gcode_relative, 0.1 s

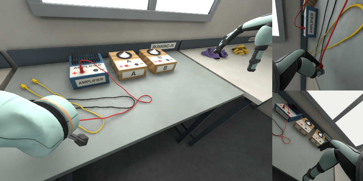R 429 -361 260, 0 0 -100, 100 0 0, 81, tips 13 -10 103, 18 89 104, 3 90 105. L 464 164 51, 0 59 -80, -100 1 0, 3, tips 13 -28 105, 13 -50 106, 6 -37 56. Base. Head -17 25. Camera 256 -29 360, 67 -26 -69, -28 -96 10

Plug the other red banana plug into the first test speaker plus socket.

T1 G91 G1 X-0.1 Y0.4 Z0.1
T2 G91 G1 X0.0 Y-0.1 Z9.0 A-2.9 B-0.1 C0.6 S0.0
T2 M100 (thumb) -0.1 -1.1 0.1
